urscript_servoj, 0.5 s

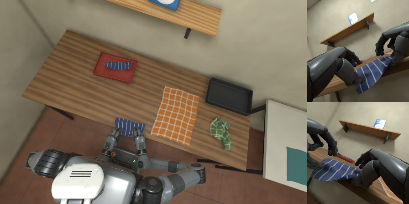R joints 37 61 -112 115 -81 -72 146, 348 -51 33, 60 49 -63, 65 16 74, 38, tips 17 20 124, 26 75 125, 6 75 124, -13 40 66. L joints -12 43 -75 111 -96 -74 128, 308 51 34, 78 -17 -60, -62 -16 -77, 40, tips 17 -18 123, 26 -75 125, 6 -75 125, -13 -40 67. Torso joints 706. Base. Camera 201 -104 1146, 35 0 -94, 30 -95 11
servoj([0.6540, 1.0651, -1.9523, 2.0147, -1.4207, -1.2582, 2.5510]) # right
rq_move(153) # right
set_thumb([0.017, 0.020, 0.124]) # right
set_index([0.026, 0.075, 0.125]) # right
set_middle([0.006, 0.075, 0.124]) # right
set_ring([-0.013, 0.040, 0.066]) # right
servoj([-0.2023, 0.7589, -1.3056, 1.9448, -1.6783, -1.3003, 2.2271]) # left
rq_move(149) # left
set_thumb([0.017, -0.018, 0.123]) # left
set_index([0.026, -0.075, 0.125]) # left
set_middle([0.006, -0.075, 0.125]) # left
set_ring([-0.013, -0.040, 0.067]) # left
set_torso([0.706])
set_base([0.000, 0.000, 0.0000])

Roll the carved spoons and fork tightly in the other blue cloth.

servoj([0.6304, 1.0656, -1.9547, 2.0308, -1.4309, -1.2869, 2.5353]) # right
rq_move(148) # right
set_thumb([0.016, 0.018, 0.124]) # right
servoj([-0.2054, 0.7657, -1.3120, 1.9480, -1.6866, -1.2997, 2.2314]) # left
set_ring([-0.013, -0.040, 0.066]) # left
set_base([0.000, 0.000, 0.0002])
